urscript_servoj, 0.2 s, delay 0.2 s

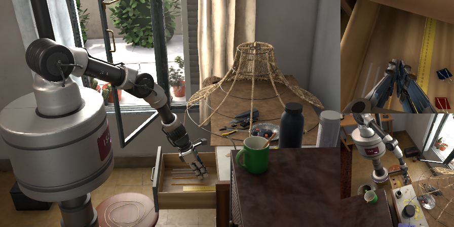R joints -42 115 42 106 -17 -67, 487 319 28, 42 0 -91, 1 -100 0, 6. Torso joints 291. Camera 485 -1084 1108, -8 88 -47, 100 5 -7
servoj([-0.7401, 1.9991, 0.7252, 1.8483, -0.2989, -1.1758])
rq_move(243)
set_torso([0.291])

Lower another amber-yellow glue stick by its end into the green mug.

servoj([-0.7432, 1.7274, 1.1457, 1.4794, -0.3247, -0.7750])
rq_move(255)
